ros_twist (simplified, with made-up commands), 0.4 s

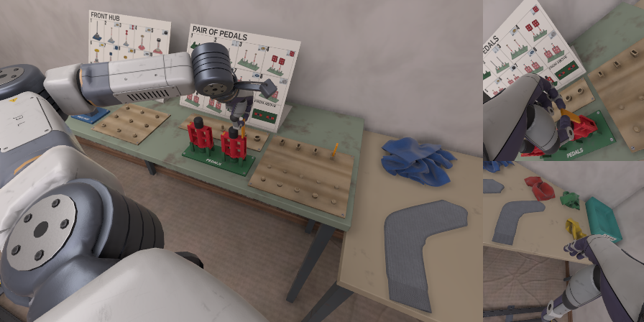R 425 -440 254, 0 0 -100, 100 0 0, 96, tips 15 -12 123, 21 106 124, 4 106 125, -13 107 122, -28 104 102. L 452 433 151, 4 2 -100, -90 -44 -4, 3, tips 17 -33 107, 19 -58 108, 6 -43 66, -10 -41 60, -21 -41 54. Base. Head 47 46. Camera 105 59 534, 47 51 -72, 74 -68 0

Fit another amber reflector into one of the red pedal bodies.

right_twist: {linear: {x: 0.000, y: 0.000, z: 0.000}, angular: {x: 0.00, y: 0.00, z: 0.00}}
right_gripper: {position: 0.096}
right_thumb: {thumb_x: 0.000, thumb_y: 0.000, thumb_z: 0.000}
right_index: {index_x: 0.000, index_y: 0.000, index_z: 0.000}
right_middle: {middle_x: 0.000, middle_y: 0.000, middle_z: 0.000}
right_ring: {ring_x: 0.000, ring_y: 0.000, ring_z: 0.000}
right_little: {little_x: 0.000, little_y: 0.000, little_z: 0.000}
left_twist: {linear: {x: 0.001, y: 0.001, z: -0.023}, angular: {x: -0.02, y: 0.02, z: 0.02}}
left_gripper: {position: 0.000}
left_thumb: {thumb_x: 0.000, thumb_y: 0.000, thumb_z: 0.000}
left_index: {index_x: 0.000, index_y: 0.000, index_z: 0.000}
left_middle: {middle_x: 0.000, middle_y: 0.000, middle_z: 0.000}
left_ring: {ring_x: 0.000, ring_y: 0.000, ring_z: 0.000}
left_little: {little_x: 0.000, little_y: 0.000, little_z: 0.000}
cmd_vel: {linear: {x: 0.000, y: 0.000}, angular: {z: 0.000}}
head: {pan: 0.00, tilt: 0.00}
